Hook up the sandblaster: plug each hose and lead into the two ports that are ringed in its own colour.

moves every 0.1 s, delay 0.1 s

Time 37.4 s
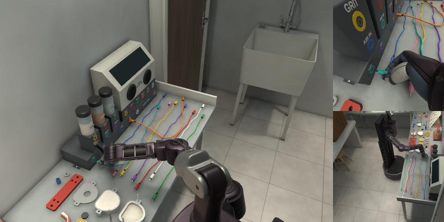C538 R428743464434575504544534583002t514530604i513551605m506538552r492536547l482535542e513693433

hold
hold
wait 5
R498498500
R495497501
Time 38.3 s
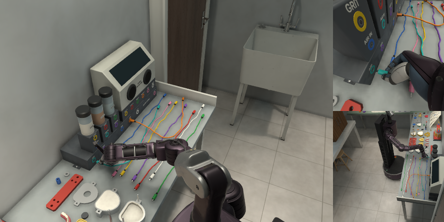C538 R428743464434575504544534583002t514530604i513551605m506538552r492536547l482535542e512693433

R494497501
R495498501
R496499501
R496500500
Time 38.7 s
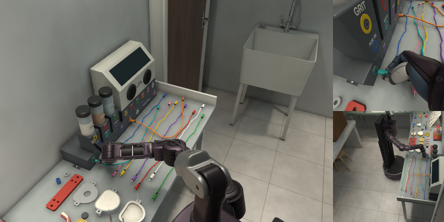C538 R426742465434575504544534583002t514530604i513551605m506538552r492536547l482535542e510693432

Rt503513495i503485494
Rt503516494i503482493
Rt504519493i504479491
Rt504521491i504477489
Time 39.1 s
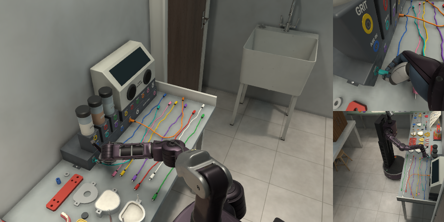C538 R425743465434575504544534583002t513530604i513551605m506538552r492536547l482535542e509693431

Rt505525488i505473486
R497500499
R495500499i505472485
R493500499
